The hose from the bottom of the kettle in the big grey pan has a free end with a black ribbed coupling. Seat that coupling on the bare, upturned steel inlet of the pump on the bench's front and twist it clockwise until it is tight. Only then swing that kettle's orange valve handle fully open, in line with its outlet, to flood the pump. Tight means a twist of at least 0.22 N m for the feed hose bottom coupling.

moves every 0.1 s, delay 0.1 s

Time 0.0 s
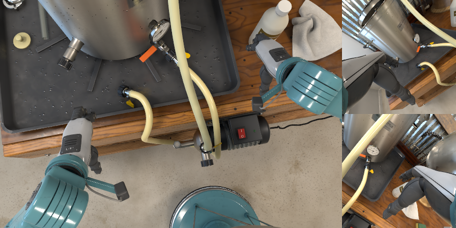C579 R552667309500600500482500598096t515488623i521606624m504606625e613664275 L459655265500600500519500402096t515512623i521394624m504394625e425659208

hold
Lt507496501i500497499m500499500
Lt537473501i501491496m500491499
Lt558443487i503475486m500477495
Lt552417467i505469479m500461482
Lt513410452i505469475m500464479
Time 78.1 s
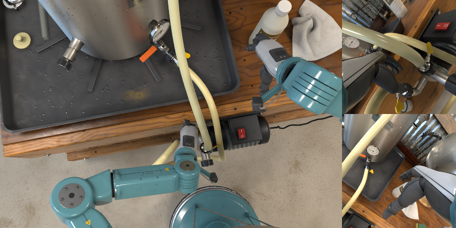C579 R552667309500600500482500598096t515488623i521606624m504606625e613664275 L511743273486599506493505400043t515483624i524424625m506425625e447678234

L490516495498486509500
L492513497498490507500
L494510498499493505500
L496508499499495504500
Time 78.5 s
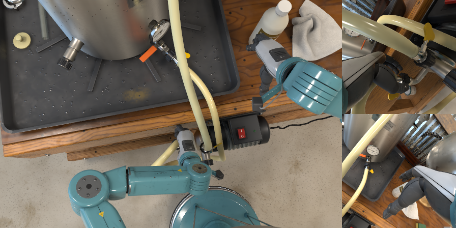C579 R552667309500600500482500598096t515488623i521606624m504606625e613664275 L507749271474596500511503401043t515483624i524424625m506425625e452683236

L498505500499497502500
hold
hold
Lt500497500i500503500m500502500
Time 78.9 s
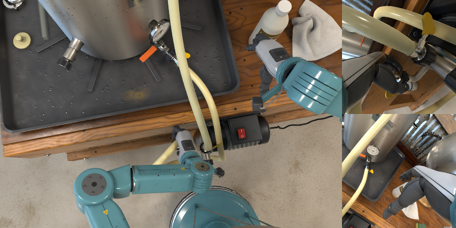C579 R552667309500600500482500598096t515488623i521606624m504606625e613664275 L506750271471596498515503401043t515482624i524424625m506425625e454684236

Lt500495500i500505500m500504500
Lm500504500
Lt500495500i500505500m500505500
Lt500496500i500505500m500499500
Lt500501500i500502500
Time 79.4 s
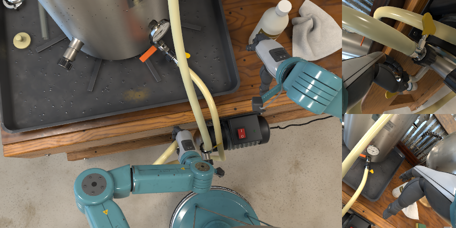C579 R552667309500600500482500598096t515488623i521606624m504606625e613664275 L506750271471596498515503401035t515478625i524430626m506427625e454684236

Lt500489498i499505499m500506499
Lt501478494i499510497m500512497
Lt501480495i499509498m500510497
L500500500500504500500t501480495i499509498m500509497
L500500499500508500500t502479494i499510498m499510497
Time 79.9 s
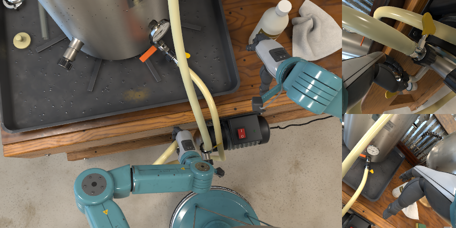C579 R552667309500600500482500598096t515488623i521606624m504606625e613664275 L506750271471596499514503401032t516476624i524431625m506428625e453684236

L500500499500513500500t501478493i499511497
L500500499500517500500t501475492i498512497m500512496e487488495
L500500499500519500500t501473491i498514496m500514495
L500500500500519500500t501471490i498515496
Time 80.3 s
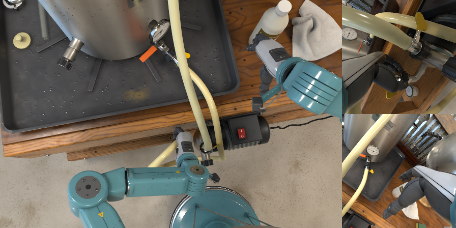C579 R552667309500600500482500598096t515488623i521606624m504606625e613664275 L506750270471596505494503400031t517476624i524431625m506429625e448680234

L499500500500519500500
L499500499500519499500t500471490i498514496
L500500500500519499500
L500500500500519500500e488487492
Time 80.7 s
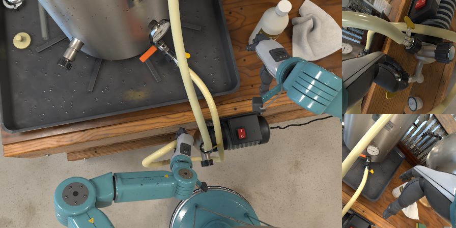C579 R552667309500600500482500598096t515488623i521606624m504606625e613664275 L506750270474596512466503406030t517475624i524431625m506429625e442676230

L499499500500519500500
L499499500500519500500
L500500500501519500500
L500500500501519500500t499472490
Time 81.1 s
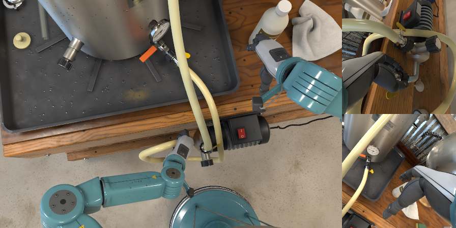C579 R552667309500600500482500598096t515488623i521606624m504606625e613664275 L506750270478596519442503419030t517476624i523431625m506429625e437671226

L500500500501519500500e493486495
L500500500501519500500
L500499500501519501500
L500500500501519501500t498471490
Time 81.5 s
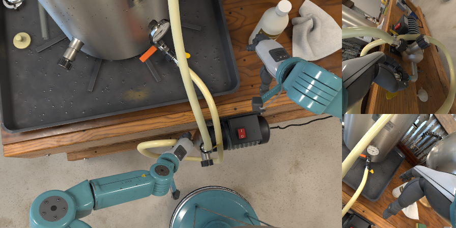C579 R552667309500600500482500598096t515488623i521606624m504606625e613664275 L505751270484595526422503438030t517476624i523431625m506429625e435666224

L500500501501519500500e497490498
L500499501502520500500
L500500501502520500500
L500500501502519500500
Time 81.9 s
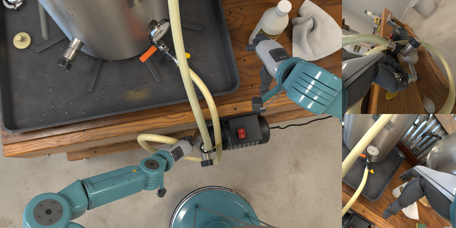C579 R552667309500600500482500598096t515488623i521606624m504606625e613664275 L505751270491595531407504463031t517476624i523431625m506429625e434661224

L500500501502519500500
L500500501502519500500t497471490i499514496
L500500501501518500500
L501500501501516500500
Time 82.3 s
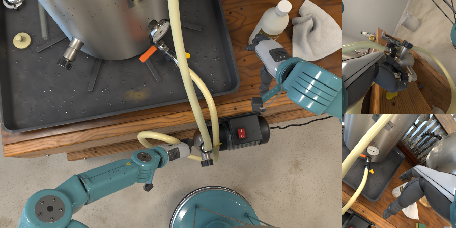C579 R552667309500600500482500598096t515488623i521606624m504606625e613664275 L505751270500594535401504489030t517476624i524431625m506429625e438654227

L501500501501514500500
L501500502501513500500
L501500502501512500500
L501500502501511500500t494472490m501513495e504500504
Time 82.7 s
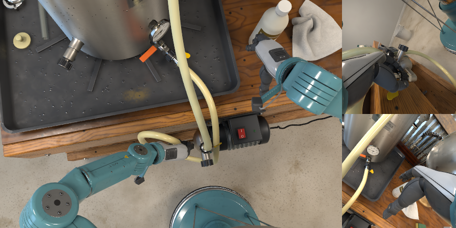C579 R552667309500600500482500598096t515488623i521606624m504606625e613664275 L505751270507593535400504508030t518476624i524431625m505430625e441651230

L501500502501509500500
L501500502501507500500
hold
hold
